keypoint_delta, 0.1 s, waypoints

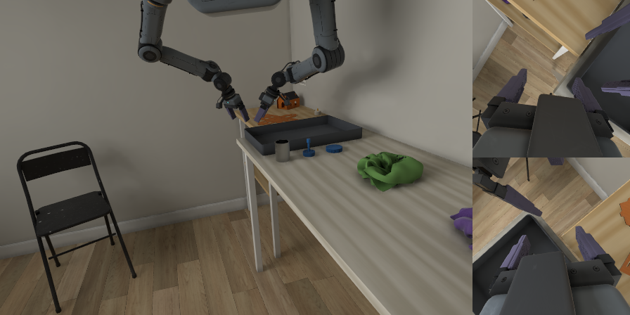R 82 347 1519, -50 85 16, 30 0 95, 94. L -18 348 1553, 30 92 25, 63 0 -77, 94. Base. Camera 442, -4 34 94, 99 10 0

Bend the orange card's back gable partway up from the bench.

R500500501499499500501499499 L500500500 B549482492
